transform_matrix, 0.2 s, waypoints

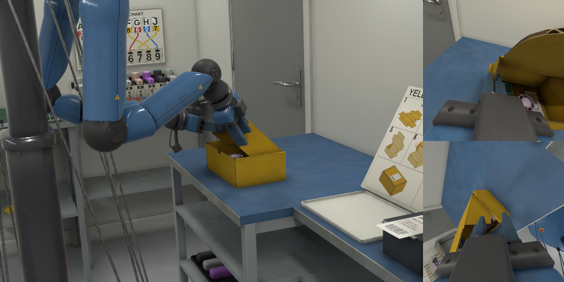R 428 -62 162, 52 25 -82, -53 -66 -54, 36. L 468 208 128, 95 0 -31, 1 -100 2, 7. Base. Camera -206 -1534 534, 34 91 -23, 93 -36 -6
right matrix: 0.671 -0.528 0.520 0.428 -0.711 -0.657 0.251 -0.062 0.209 -0.538 -0.817 0.162; gripper: 0.036
left matrix: 0.310 0.009 0.951 0.468 0.018 -1.000 0.003 0.208 0.951 0.016 -0.310 0.128; gripper: 0.007
base: 0.000 0.000 0.000

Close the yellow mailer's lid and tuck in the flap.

right matrix: 0.703 -0.589 0.398 0.430 -0.706 -0.512 0.490 -0.059 -0.085 -0.625 -0.776 0.179; gripper: 0.039
left matrix: 0.318 0.010 0.948 0.467 0.020 -1.000 0.004 0.208 0.948 0.017 -0.318 0.127; gripper: 0.000
